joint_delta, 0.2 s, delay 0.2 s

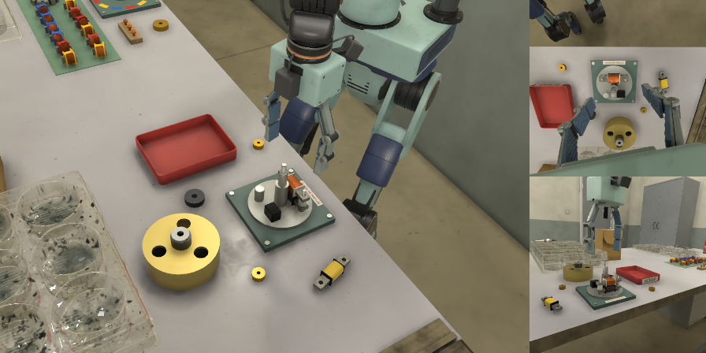R joints 4 28 25 101 -14 54 34, 504 126 162, 0 0 -100, 14 99 0, 98. Torso joints 319. Base. Camera 1084 451 755, -59 -39 -71, -59 80 5

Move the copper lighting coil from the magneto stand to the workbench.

R463540446569492388661500 B500500500
